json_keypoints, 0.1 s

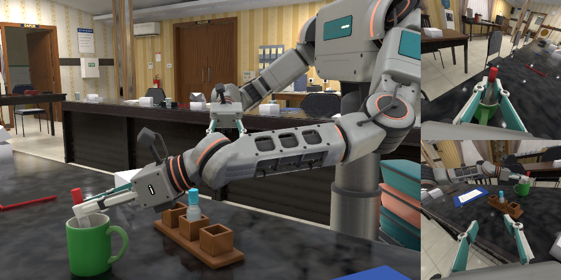R 499 174 171, 13 90 -41, 99 -14 0, 70. L 811 516 122, 91 -21 -36, -23 -97 0, 17. Camera 653 1242 374, -10 -98 -18, -99 10 -1
{"right": {"points": [484.2, 65.7, 220.5, 454.8, 180.0, 170.6, 543.9, 167.7, 170.9]}, "left": {"points": [702.3, 541.4, 164.7, 807.1, 497.5, 121.8, 815.6, 533.7, 121.6]}}

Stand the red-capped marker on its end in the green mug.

{"right": {"points": [484.3, 65.5, 220.5, 454.9, 179.8, 170.8, 544.0, 167.4, 170.9]}, "left": {"points": [701.3, 541.1, 151.8, 808.1, 505.9, 108.8, 812.6, 525.4, 108.7]}}
